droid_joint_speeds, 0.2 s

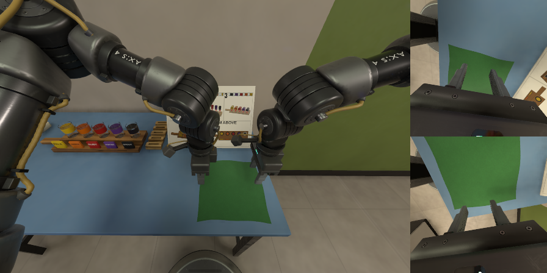R joints 123 25 -111 135 -65 17 -72, 384 -168 947, 0 0 -100, 100 0 0, 51. L joints 121 1 -105 119 -63 20 119, 384 13 946, 0 0 -100, 100 0 0, 51. Torso joints 643. Base. Head 0 43. Camera 133 0 1345, 73 0 -68, 0 -100 0

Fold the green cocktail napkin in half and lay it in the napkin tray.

[-0.09, 0.02, -0.05, -0.02, -0.01, -0.10, -0.06, 0.54, -0.08, -0.05, -0.05, -0.06, 0.01, -0.08, -0.03, 0.54, -0.001, 0.000, 0.000, 0.00, 0.00, 0.00]
